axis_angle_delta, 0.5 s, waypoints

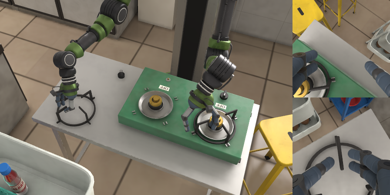R 803 -129 81, 33 -18 -93, -17 -98 13, 23, tips 0 -20 145, 12 20 147, -12 20 147. L 602 450 253, 28 32 -91, 75 -66 0, 79, tips 0 49 145, 12 -47 147, -12 -47 146. Base. Camera 1209 673 1211, -48 -38 -79, -63 77 1

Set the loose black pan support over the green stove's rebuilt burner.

right position: 0.0 0.0 -0.8; rotation: -0.04 -0.98 0.20 0.1; gripper: 0.4; thumb: 0.0 1.0 0.0; index: 0.0 -0.9 0.0; middle: 0.0 -1.0 0.0
left position: 0.0 0.0 0.0; gripper: 7.9; thumb: 0.0 0.0 0.0; index: 0.0 -0.1 0.0; middle: 0.0 0.0 0.0
base: 0.0 0.0 0.0
